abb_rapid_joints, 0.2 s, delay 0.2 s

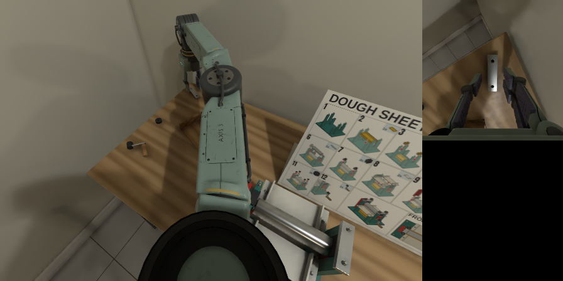R joints 8 97 -97 32 -80 91 -6, 931 102 843, 1 0 -100, 50 -87 0, 44. Torso joints 617. Base. Head 2 52. Camera 231 2 1340, 62 2 -79, 3 -100 0
MoveAbsJ [7.8,96.6,-97.3,32.2,-80.5,91.0,-5.9], vmax, fine, tool0;
g_MoveTo 43.6;
Set_torso [617.3];
Set_base [0.0,0.0,0.0];
Set_head [1.6,52.0];

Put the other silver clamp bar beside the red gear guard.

MoveAbsJ [7.6,94.9,-97.8,31.8,-80.8,89.8,-5.8], vmax, fine, tool0;
g_MoveTo 12.6;
